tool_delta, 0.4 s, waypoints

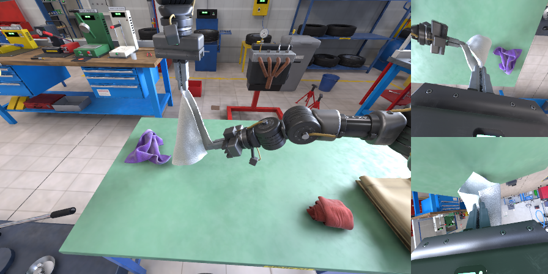R 20 405 404, -79 53 30, -36 0 -93, 3. L -63 186 424, 0 100 0, -97 0 22, 2. Base. Head 0 42. Camera 1382, 0 67 74, 100 0 0

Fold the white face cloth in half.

R510498483499508497497 L504495505500500511498 B500500500
